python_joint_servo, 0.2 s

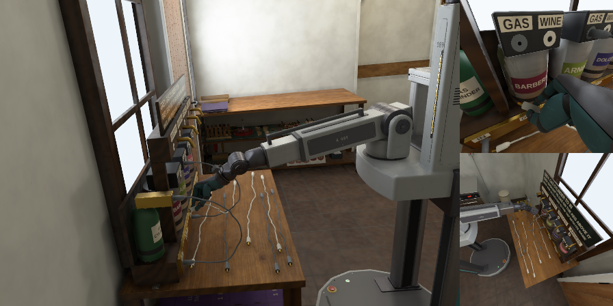R joints -7 81 102 -14 -32 73, 790 101 180, 40 47 -79, 73 -68 -3, 0, tips 19 38 121, 16 63 122, 7 32 70, -8 29 64, -17 31 56. Torso joints 686. Base. Camera 620 1231 798, 2 -94 -34, -100 1 -8
arm.servo_j([-0.128, 1.408, 0.102, -0.249, -0.563, 1.272])
arm.gripper.move(0.000)
arm.move_thumb(0.019, 0.038, 0.121)
arm.move_index(0.016, 0.063, 0.122)
arm.move_middle(0.007, 0.032, 0.070)
arm.move_ring(-0.008, 0.029, 0.064)
arm.move_little(-0.017, 0.031, 0.056)
torso.move(0.686)
base.move(0.000, 0.000, 0.000)

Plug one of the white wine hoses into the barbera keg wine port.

arm.servo_j([-0.154, 1.452, 0.096, -0.444, -0.674, 1.550])
arm.move_thumb(0.020, 0.053, 0.115)
arm.move_index(0.018, 0.047, 0.118)
arm.move_ring(-0.008, 0.028, 0.063)
arm.move_little(-0.017, 0.031, 0.057)
